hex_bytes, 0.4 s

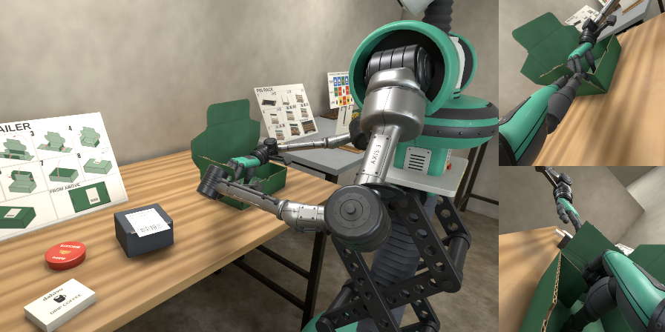R -24 477 1010, -41 81 -42, -56 -59 -59, 45, tips 12 -16 121, 20 43 118, 4 45 116, -11 44 113, -27 58 108. L -47 462 846, 0 95 32, 1 32 -95, 30, tips 55 -104 74, 27 -144 96, 4 -154 102, -17 -145 97, -40 -123 85. Base. Camera 1308, 2 36 93, 100 -6 0

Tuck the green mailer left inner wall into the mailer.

7FE8017E17A27FB8038218008008008008008008008008008008008008008008007D069D7E27BA8B8A1CAF08008008008007F87F4800800800800800800800800800800800800
